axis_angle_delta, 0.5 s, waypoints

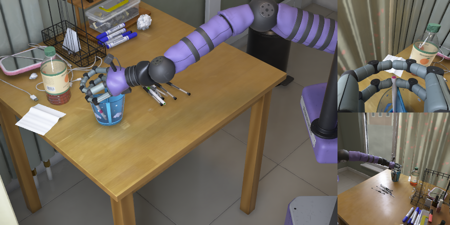R 3 872 140, 10 94 -33, 99 -8 9, 0, tips 18 -8 130, 18 5 130, -18 11 131, -18 -10 131. Camera -1167 592 1049, 76 2 -65, 1 -100 -2

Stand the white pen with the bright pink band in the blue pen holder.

position: 0.0 -0.1 -0.2; rotation: -0.73 0.40 -0.56 0.1; gripper: 1.3; thumb: 0.0 -0.9 0.2; index: 0.0 1.1 0.1; middle: 0.0 0.6 0.0; ring: 0.0 -0.7 0.0
